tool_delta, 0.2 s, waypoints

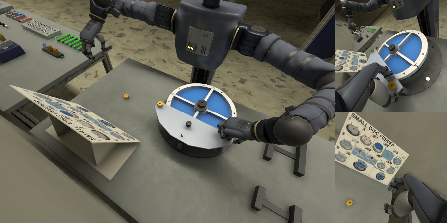R -308 399 619, 0 100 0, -67 0 -74, 36, tips 15 21 124, 24 72 125, 6 72 125, -10 40 66, -22 39 60. L 240 509 266, 1 100 0, 71 0 -71, 36, tips 15 -21 124, 23 -72 125, 7 -72 126, -10 -40 64, -21 -39 58. Base. Camera 641, 1 80 60, 100 -1 0

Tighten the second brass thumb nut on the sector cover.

R499500501500500500501t500500500m499500500r500500500l500500500 L500499499501499448499t500500500i500501500m500500500r500500501l500500502 B500500500
